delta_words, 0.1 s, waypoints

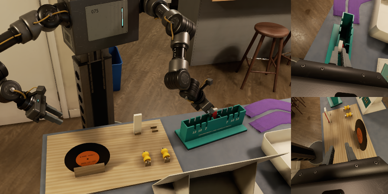R -310 724 801, 68 71 18, 25 0 -97, 34. L 329 821 989, 61 75 27, 40 0 -92, 10. Base. Camera 956, 2 61 79, 100 -3 0

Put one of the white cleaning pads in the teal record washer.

R right 1 down 1 tipaway 0 L right 0 tipaway 0 open 40 B500500500
